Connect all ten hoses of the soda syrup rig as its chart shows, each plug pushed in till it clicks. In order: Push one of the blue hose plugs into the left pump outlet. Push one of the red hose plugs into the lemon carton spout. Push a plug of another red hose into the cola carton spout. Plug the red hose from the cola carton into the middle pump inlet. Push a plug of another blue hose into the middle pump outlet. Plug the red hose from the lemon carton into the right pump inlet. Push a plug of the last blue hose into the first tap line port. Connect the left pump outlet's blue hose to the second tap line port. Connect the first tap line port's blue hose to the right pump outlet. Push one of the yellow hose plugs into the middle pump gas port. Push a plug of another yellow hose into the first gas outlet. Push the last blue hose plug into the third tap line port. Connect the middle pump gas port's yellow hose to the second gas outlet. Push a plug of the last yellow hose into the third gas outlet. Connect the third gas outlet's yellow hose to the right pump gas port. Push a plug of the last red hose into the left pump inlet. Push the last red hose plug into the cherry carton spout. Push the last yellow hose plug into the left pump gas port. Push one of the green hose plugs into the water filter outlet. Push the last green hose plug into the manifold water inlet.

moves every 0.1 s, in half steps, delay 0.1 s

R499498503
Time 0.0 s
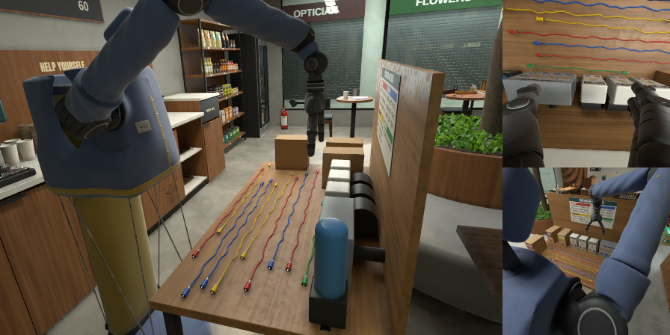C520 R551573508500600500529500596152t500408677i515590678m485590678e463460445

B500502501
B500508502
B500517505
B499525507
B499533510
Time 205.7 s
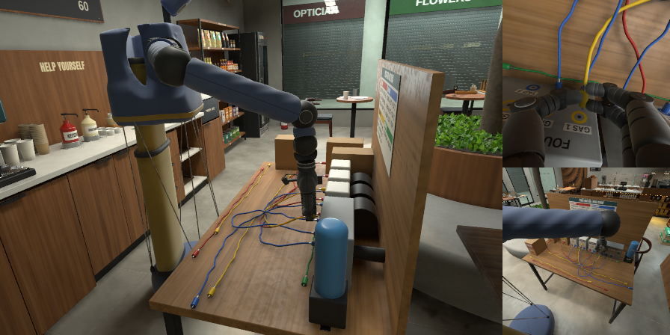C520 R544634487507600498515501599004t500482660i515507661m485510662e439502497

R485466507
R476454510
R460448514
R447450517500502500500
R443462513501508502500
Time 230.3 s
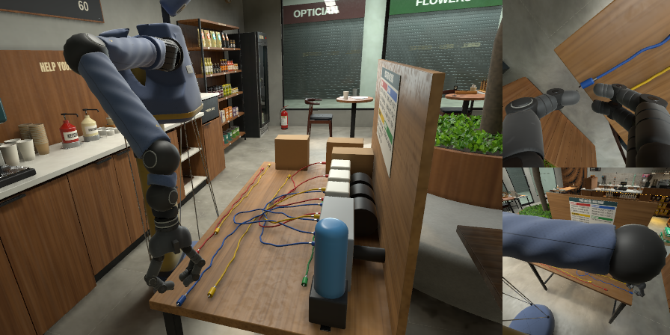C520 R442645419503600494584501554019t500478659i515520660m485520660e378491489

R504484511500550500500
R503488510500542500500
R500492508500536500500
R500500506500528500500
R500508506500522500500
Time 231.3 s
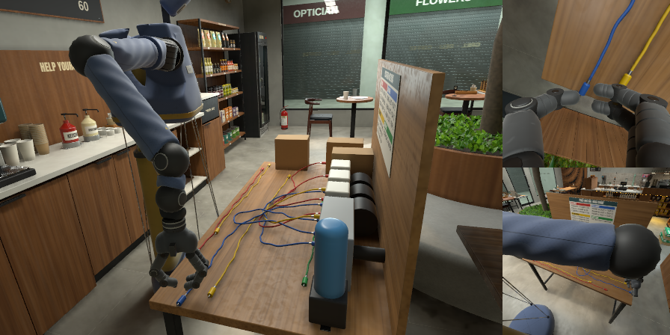C520 R444648421499600494600501504019t500478658i515520660m485520660e383493489

hold
hold
hold
R499498503500502500500
R499502503500506500500
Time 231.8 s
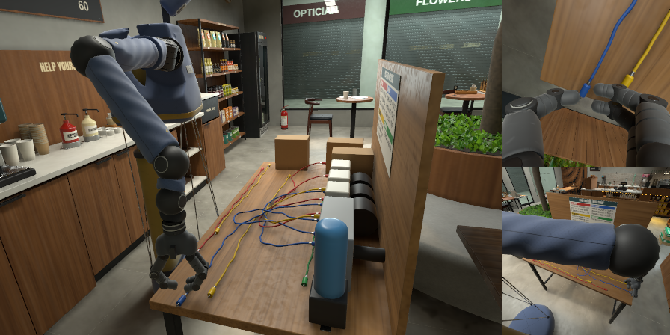C520 R443649421499600493600501504019t500478658i515520660m485520660e383493489

R499508503500512500500
R497512503498516501500
R497514503498520501500
R495516504500522500500
R495518504500520500500
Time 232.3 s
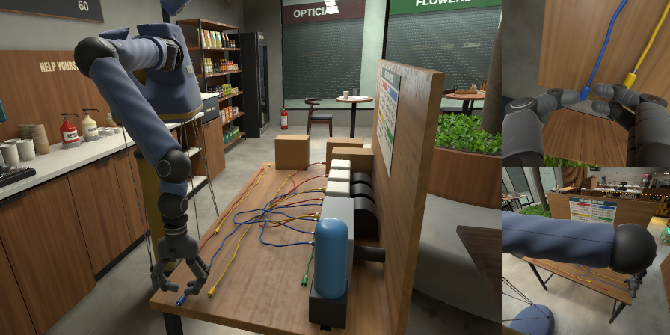C520 R444653421498600493600501493019t500478658i515520660m485520660e386494489

R497520503500514500500
R499520503500508500500
R499518503
R497516503
R497512505
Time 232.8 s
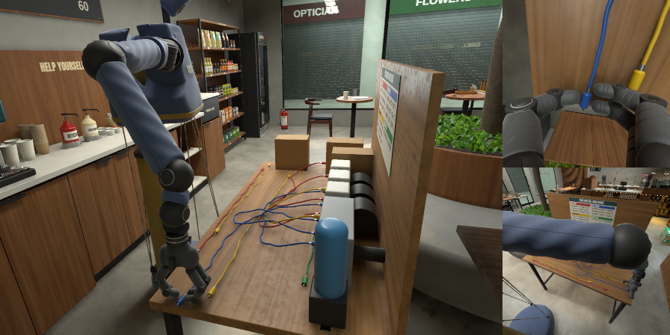C520 R443659421497600494598502482019t500478658i515520660m485520660e391496489

Ri500500501
hold
hold
R499502503498500501500t500504500i500498502m500496500
Ri500497502m500495500
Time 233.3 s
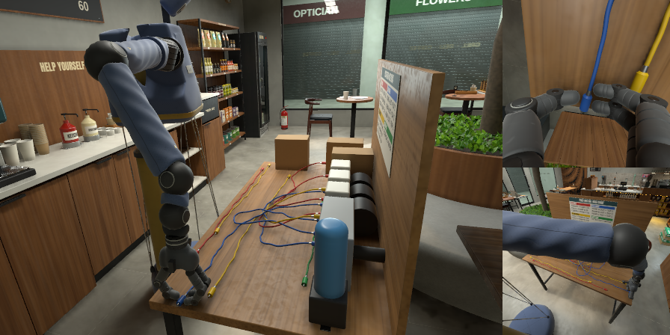C520 R443660421498600494598501482019t500478658i515520658m485520660e392497489

R497502503t500504501i500497502m500495500
Rt500503501i500497502m500495500
Rt500500501i500497502m500495500
Rt500498500i500497501m500501500
Ri500496501m500501499
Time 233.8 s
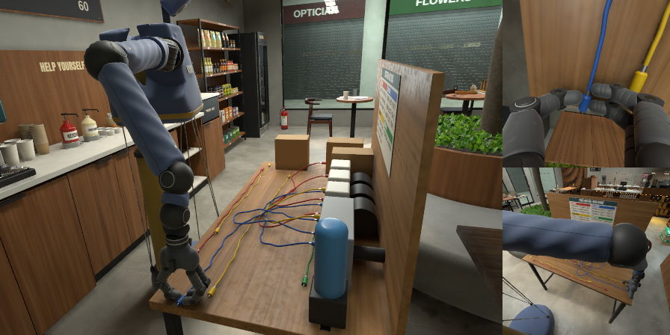C520 R444660421498600494598501481010t500483659i515516659m485514661e392497489

hold
hold
Ri500497502
hold
Ri500497502
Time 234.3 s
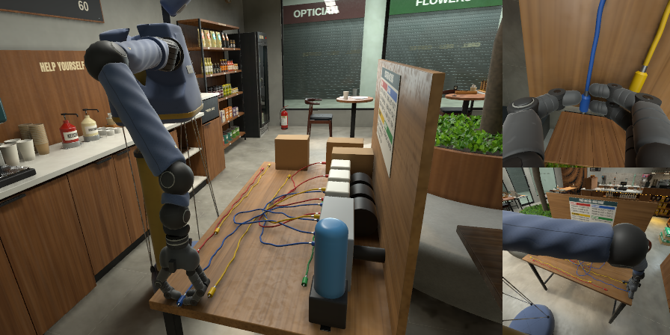C520 R444660421498600494598501481011t500481658i515513659m485516660e392497489

Ri500497501
Ri500497501
Rt500502500i500500501m500499500
Rt500506498i500497499m500495498
Rt500510496i500494498m500492497
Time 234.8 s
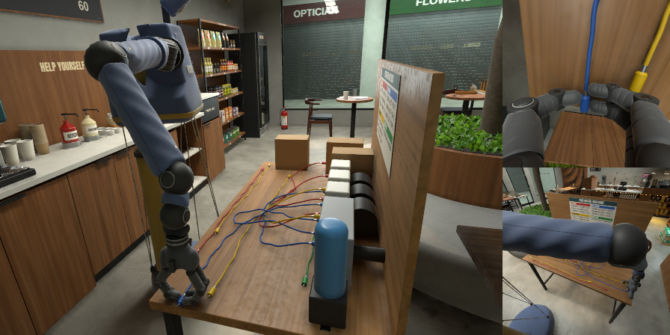C520 R443660421498600494598501481010t500481658i515512659m485516660e392497489

Rt500511495i500493497m500491496
hold
R497498503
R497492503i500492498
R497480503
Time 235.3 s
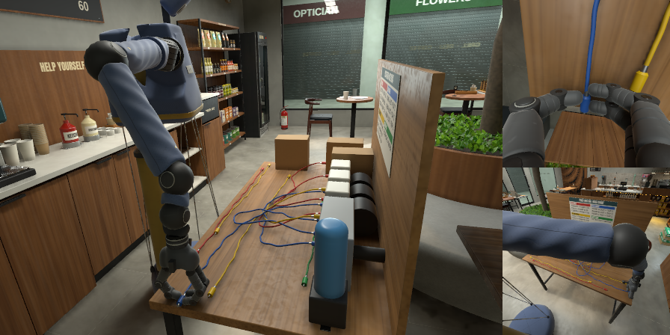C520 R443660421497600493598501481007t500484658i515512658m485515660e392497489

R497468503
R499462504
R497462503
R499472503
R499482503
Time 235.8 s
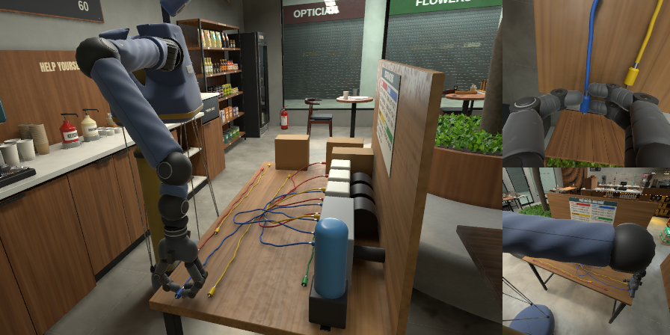C520 R443653421497600493598501482007t500484657i515512660m485515660e387494489

hold
hold
hold
R497488503
R497478503
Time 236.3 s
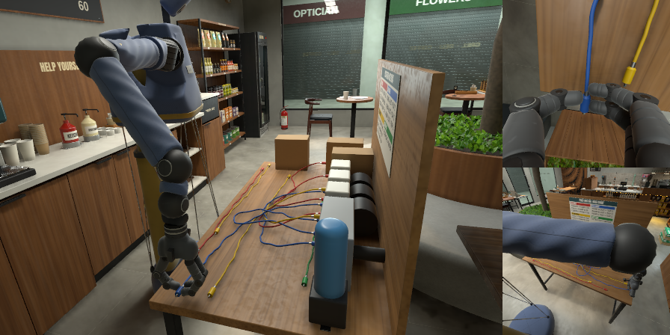C520 R443652421497600493598502482007t500484657i515512660m485515660e386494489

R499462503
R501450504500498500500
R511448509501492497500
R523454514501486497500
R540468521499478498500
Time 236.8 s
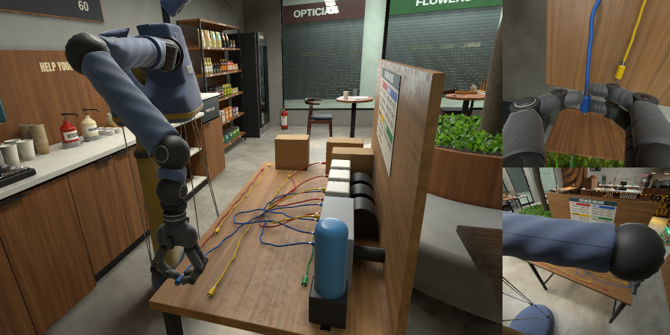C520 R445642422499600493599500485007t500484657i515512660m485515660e380491489

R555478527499470496500
R570482535500462494500
R580482540501454491500
R590484545501448491500
R596488547501446491500
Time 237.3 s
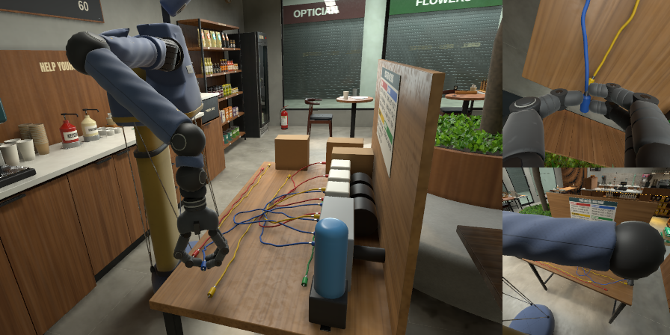C520 R462637430506600494598496518007t500484657i515512660m485515660e380490489

R601492548503444491500
R601494548505444490500
R601496548505444490500
R600498546506444492500
R601500548506444492500
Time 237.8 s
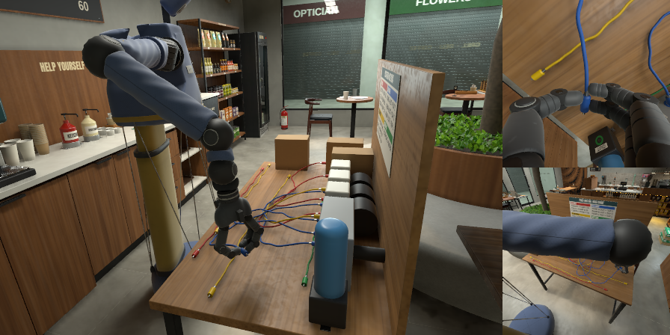C520 R489636442515599502576487563007t500484657i515512660m485515660e391493489

R600504546506444492500e595526504
R593510544506446494500
R597512543506446494500t500510495i500491495m500490495
R588518540507454496500
R567520527506466498500
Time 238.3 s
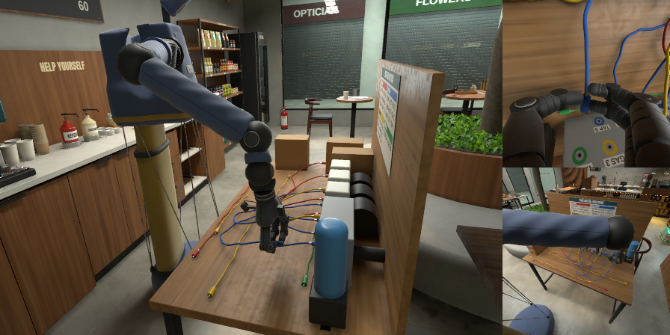C520 R514639454515598516538479590006t500484657i515512660m485515660e414500490

R565530520503476497500
R563538514499486498500
R552542507500494500500
R542536501
R527524500
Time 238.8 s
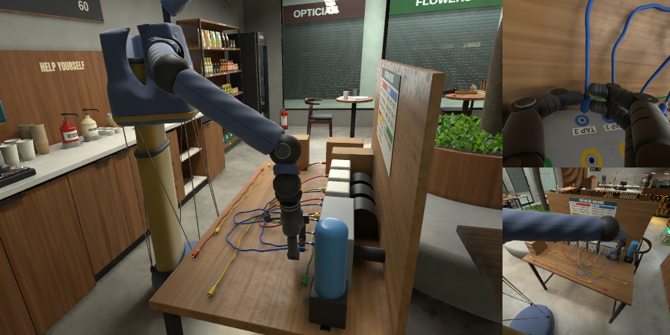C520 R530649458513597521522476595006t500484657i515512660m485515660e437508497

R513512502497500499500
R504502501
hold
hold
hold
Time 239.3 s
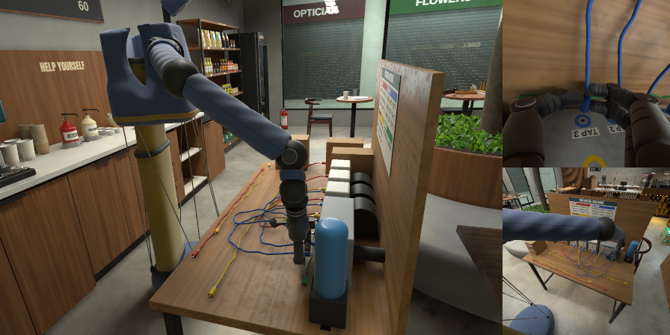C520 R533652457513597521522477595006t500484657i515512660m485515660e443512499

R501496502t500512494i500489494m500488494
R506496500t500518490i500484491m500483491
R510494499t500518489i500484490m500483490e538512515
R514494498t500518489i500483490m500482490
R513494496
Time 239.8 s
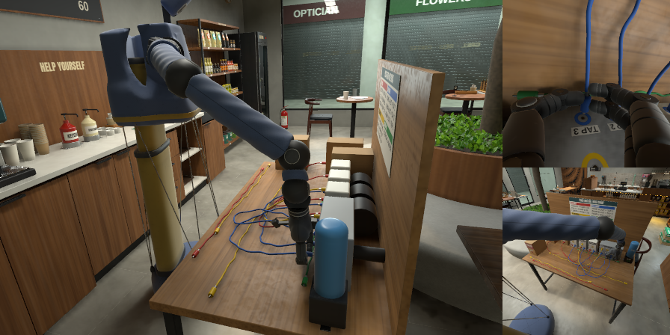C520 R535652457514597521522477595005t500486657i515512660m485515660e445512500

R510496499
R510494497t500518489
R511494496t500516490i500484491m500484491
R516494497t500518489i500483490m500482490
R522496497
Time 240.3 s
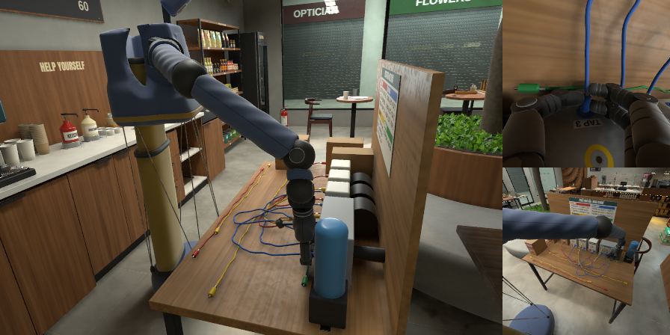C520 R538652455513597520522477595005t500486657i515511660m485515661e449513502

R522496497
R520496498
hold
R515498500500498500500
hold
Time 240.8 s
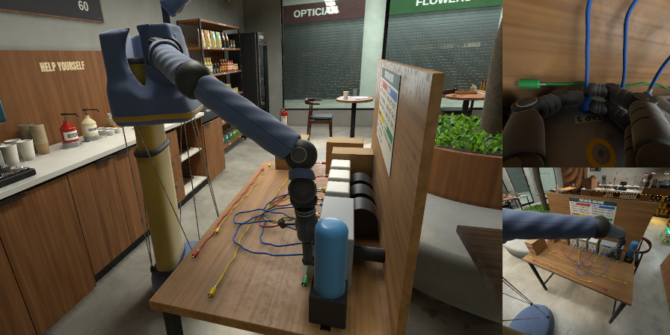C520 R540651455514597520523477595005t500486658i515511660m485515661e452514504

hold
R511498503t500516490i500485492m500483491
R508498504t500506495i500496496m500493495
R504498505t500494500i500508500m500505499
R500498506t500490501i500512500m500509500
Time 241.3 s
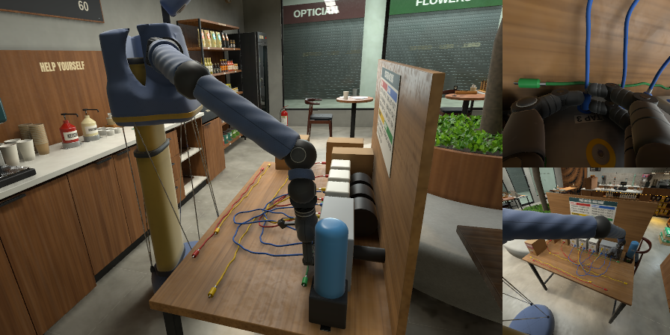C520 R540652455515597520522477595005t500485657i515511659m485515660e451514503

Rt500489502i500513501m500510501
Ri500508501m500510501
Rt500497500i500503500m500508501
Rt500500499m500506501
Rt500501500
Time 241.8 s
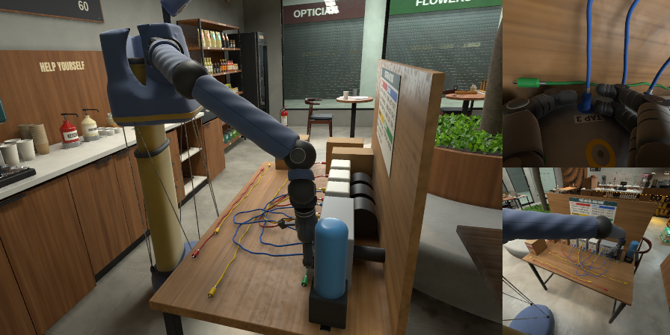C520 R540652455515597520521477595028t500474658i515524660m485525660e450513502

hold
Rt500504501i500496501m500498501
R497490505i500496500m500496500
R493482504i500497500m500495500
R484466501t500499500m500499500
R471454501t500502498i500497499m500498499
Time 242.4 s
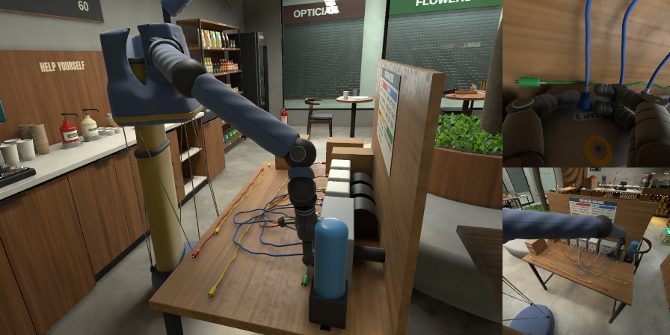C520 R539650455515597520521477595021t500478659i515520660m485523660e449512502

R451448503t500506496i500494497m500495497
R433448508501502502500t500509495i500492496m500493496
R425456502499510503500t500499500i500501500m500499500
R428464497499520503500t500495503i500505502m500501502
R434478489497530503500
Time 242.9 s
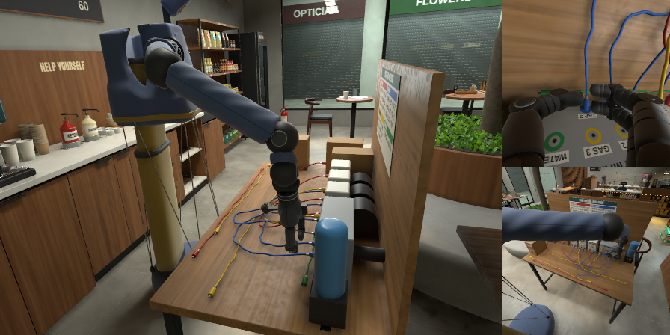C520 R526638454514597518526479594012t500483656i515516658m485518658e432503495

R436488482497536503500
R432492475495544504500i500501501
R423492469493550504500
R415492468493554504500
R413494469494556506500
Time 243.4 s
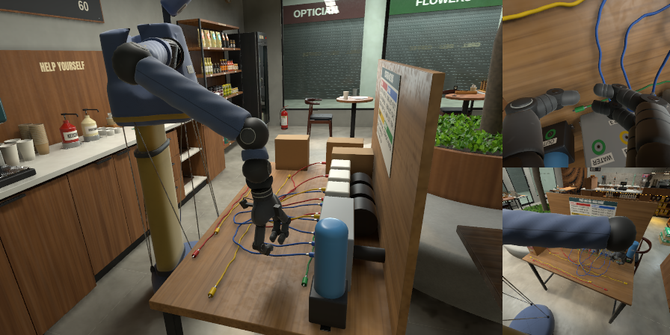C520 R508636447516599507560485578019t500478658i515520660m485520660e411499490

R413494469494556508500
R415496468496556508500
R415498468496556508500
R417500467497556509500
R418504467497554509500
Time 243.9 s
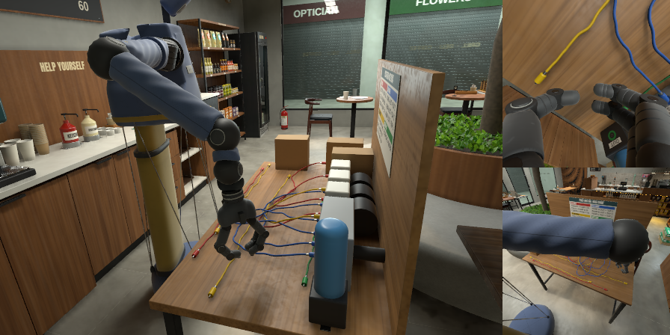C520 R486636438510599496592492539019t500478659i515520660m485520660e395495489

R423508469499552509500
R431512473499544509500
R441512479500538508500
R453516483500530506500
R462520487499524504500
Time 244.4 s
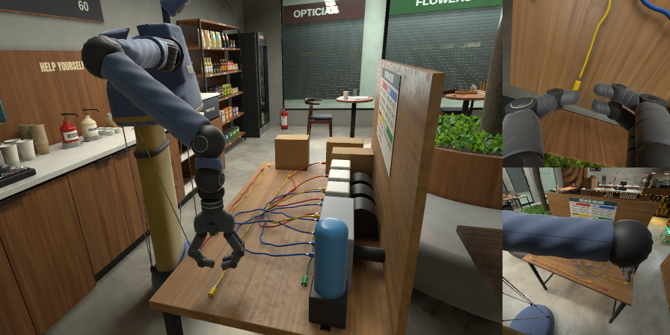C520 R468640430500600493600500498019t500478659i515520660m485520660e391494489

R477530494499514503500
R489538497
R496534501500502500500
R499522503
R497506503
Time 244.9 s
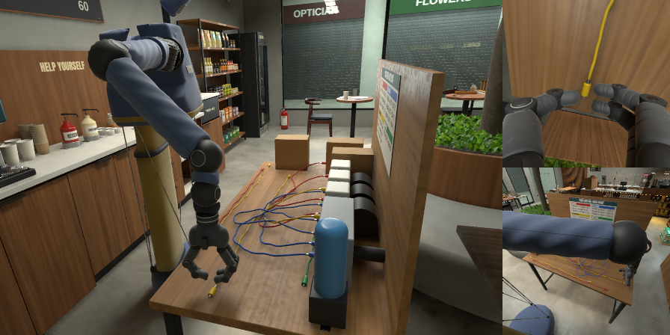C520 R464649428498600494599501489019t500478659i515520660m485520660e395496489

R497498503
hold
R499496503
R499498503
R499504503
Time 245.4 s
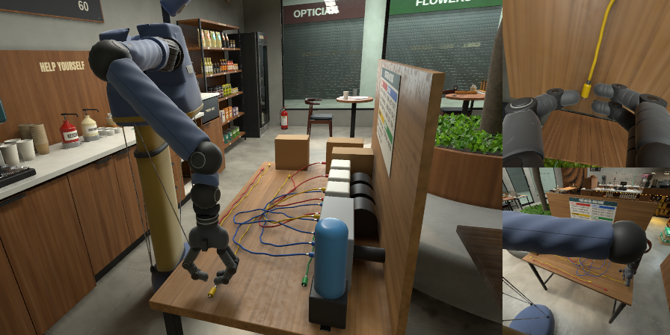C520 R464649428498600493599501489019t500478659i515520660m485520660e395496489

R499510503
R499522504
R497532505
R497534505
R497526503
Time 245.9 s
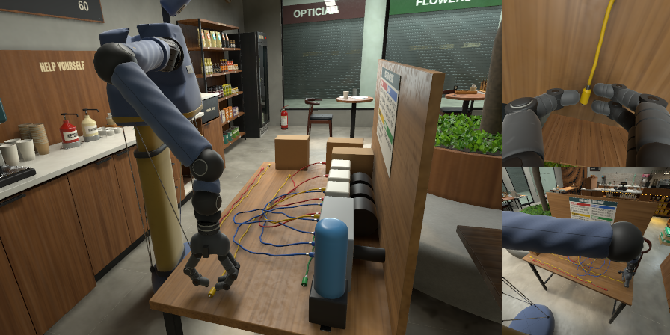C520 R464656428498600494599501489019t500478659i515520660m485520660e399498489

R499518503
R497514503
R497506503
hold
hold
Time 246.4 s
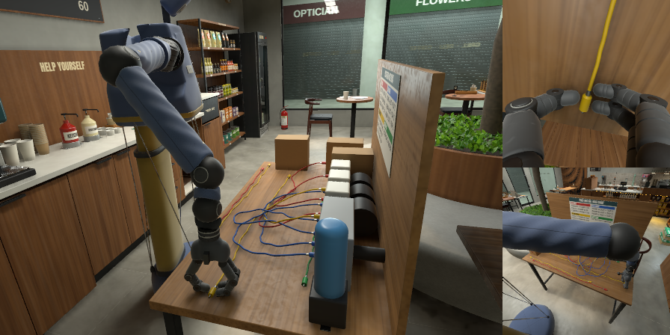C520 R464660428498600494599501489019t500478658i515520659m485520660e401501489

Rt500504500i500497501m500496500
Rt500505500
Ri500496501m500496500
Rt500504500i500497501m500495500
Rt500498500i500497501
Ri500497501m500501500
